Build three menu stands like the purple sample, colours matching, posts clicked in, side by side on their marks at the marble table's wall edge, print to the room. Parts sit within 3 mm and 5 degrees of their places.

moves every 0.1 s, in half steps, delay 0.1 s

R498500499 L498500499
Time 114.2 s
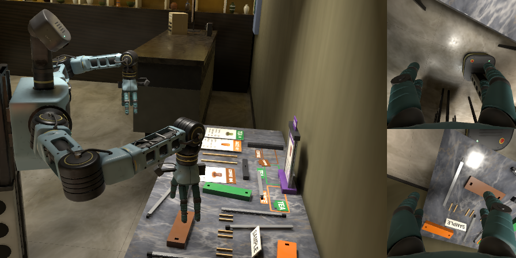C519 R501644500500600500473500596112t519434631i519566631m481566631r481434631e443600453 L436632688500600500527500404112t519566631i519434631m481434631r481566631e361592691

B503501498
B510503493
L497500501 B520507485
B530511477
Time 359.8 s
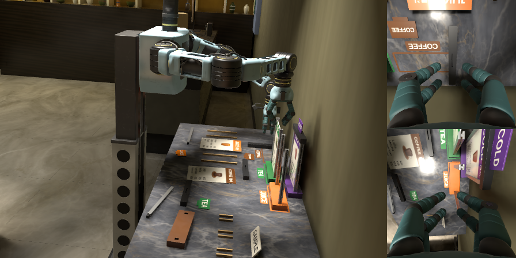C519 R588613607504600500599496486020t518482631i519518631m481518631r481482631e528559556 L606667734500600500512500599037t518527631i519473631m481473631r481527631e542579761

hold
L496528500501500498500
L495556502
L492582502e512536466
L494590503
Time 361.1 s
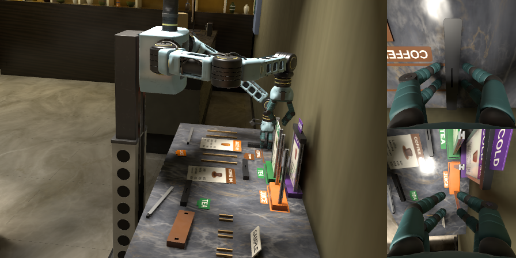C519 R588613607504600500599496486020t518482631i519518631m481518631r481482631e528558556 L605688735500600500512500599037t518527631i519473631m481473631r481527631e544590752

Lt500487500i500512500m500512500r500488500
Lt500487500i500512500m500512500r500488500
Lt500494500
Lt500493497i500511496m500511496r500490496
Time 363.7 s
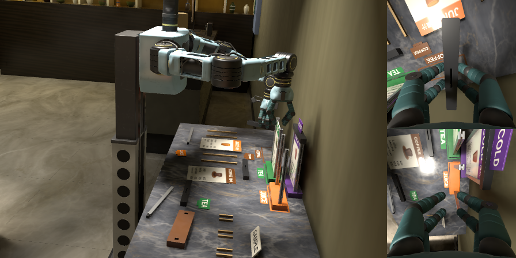C519 R588613607504600500599496486020t518482631i519518631m481518631r481482631e528559556 L598653727491599493553510584017t518516630i519483631m481483631r481517631e539572767

L452366406485568506500
L457374393486566504500e524464481
L465386379488566500500t500477489e539470463
L474398366490564497500e551470446
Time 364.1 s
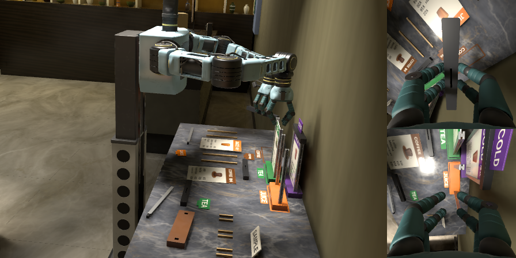C519 R588613607504600500599496486020t518482631i519518631m481518631r481482631e528558556 L591632713486598490579517559017t518516630i519483631m481483631r481517631e541567766

L486416354493564492500e560480426
L498434345496564486500e566482407
L511456338500564484500e568486387
L519480341504564481500e565488372
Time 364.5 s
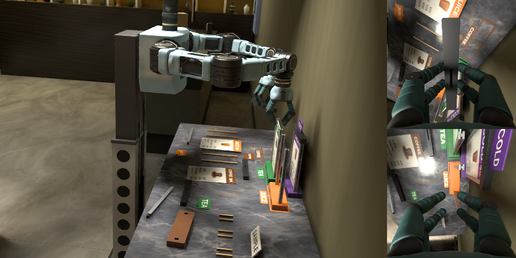C519 R588613607504600500599496486020t518482631i519518631m481518631r481482631e528558556 L590620690487599492595515528017t518516630i519483631m481483631r481517631e551564753

L518502361506558481500
L515516391507548479500
L508522429505536482500
L502522460505524487500
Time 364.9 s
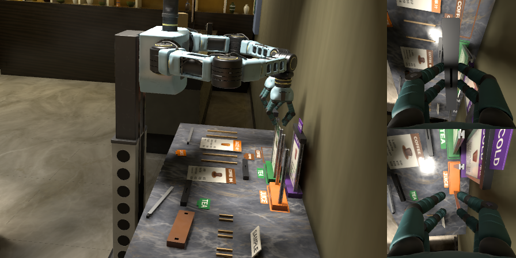C519 R588613607504600500599496486020t518482631i519518631m481518631r481482631e528559556 L593620669495600498600505498017t518516630i519483631m481483631r481517631e558563736

L501516482502516492500
L499510493
hold
hold
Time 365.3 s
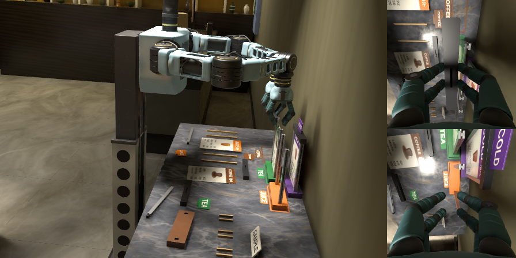C519 R587613607504600500599496486020t518482631i519518631m481518631r481482631e528559556 L593622665499600500599501489017t518516630i519483631m481483631r481517631e558564733

hold
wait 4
L498498503
hold
hold
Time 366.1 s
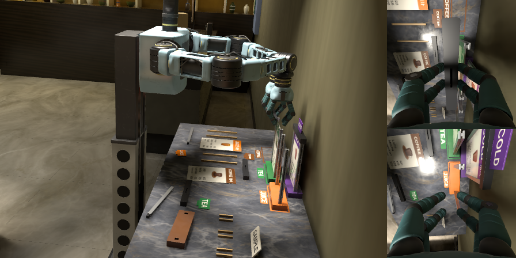C519 R588613607504600500599496486020t518482631i519518631m481518631r481482631e528559556 L594623665500600500599500488017t518516630i519483631m481483631r481517631e558564734

hold
Lt500478489i500536477m500536477
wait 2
L511502485501500498500
L525504473
L537506459501502498500
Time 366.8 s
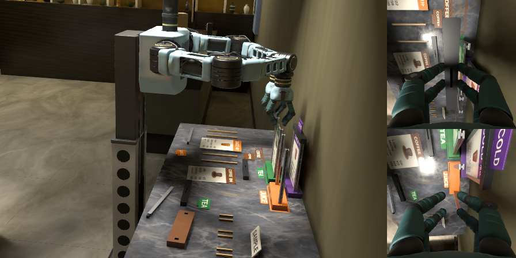C519 R587613607504600500599496486020t518482631i519518631m481518631r481482631e528559556 L594623665500600500599500488017t518516630i519483631m481483631r481517631e559564731

L539508455
L529512466
L515516481
L505512496
